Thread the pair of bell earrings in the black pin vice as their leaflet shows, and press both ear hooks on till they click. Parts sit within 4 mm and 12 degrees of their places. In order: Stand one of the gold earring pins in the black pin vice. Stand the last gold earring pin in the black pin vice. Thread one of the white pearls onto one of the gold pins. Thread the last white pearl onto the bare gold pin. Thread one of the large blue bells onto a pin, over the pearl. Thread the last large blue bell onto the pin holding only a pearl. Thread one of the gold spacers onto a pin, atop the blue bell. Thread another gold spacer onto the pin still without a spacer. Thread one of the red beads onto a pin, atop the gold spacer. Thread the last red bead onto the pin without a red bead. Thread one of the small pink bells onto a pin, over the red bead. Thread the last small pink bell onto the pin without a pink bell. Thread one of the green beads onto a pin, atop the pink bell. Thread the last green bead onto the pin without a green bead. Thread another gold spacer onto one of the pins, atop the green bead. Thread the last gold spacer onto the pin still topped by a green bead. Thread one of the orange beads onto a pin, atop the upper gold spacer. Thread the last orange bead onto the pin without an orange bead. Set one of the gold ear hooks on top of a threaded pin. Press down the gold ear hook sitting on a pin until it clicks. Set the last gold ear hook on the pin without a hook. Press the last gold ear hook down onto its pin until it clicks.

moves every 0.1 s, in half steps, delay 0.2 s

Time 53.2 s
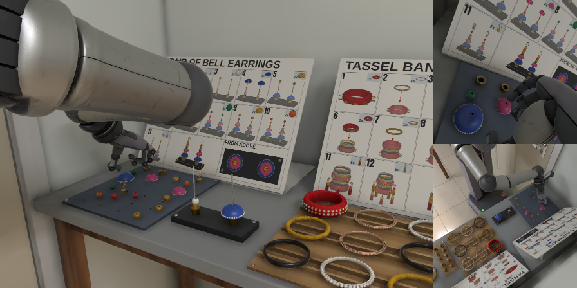C517 R449570457488597522588500547031t513509591i513569591m506537562r492534555e483517383

R494502504502502500500
hold
hold
hold
hold
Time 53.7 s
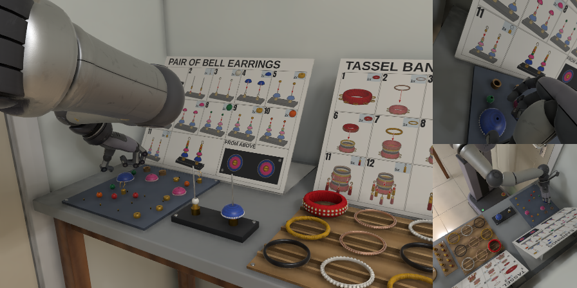C517 R443573463489597523591500541031t513509591i513569591m506537562r492534555e475518387

hold
hold
R500498498
hold
hold
R500498500
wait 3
R498512498
R498526496e492518497
R498534496e492522495
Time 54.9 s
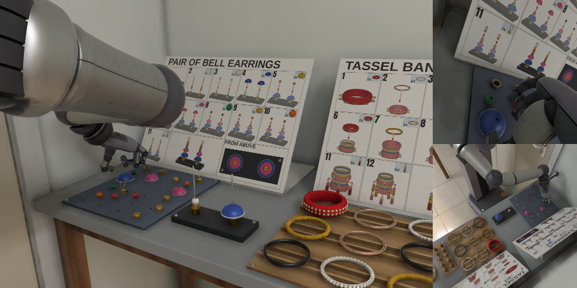C517 R443573463489597524591500541031t513509591i513569591m506537562r492534555e476518386

R498532498
R498522498
hold
hold
hold
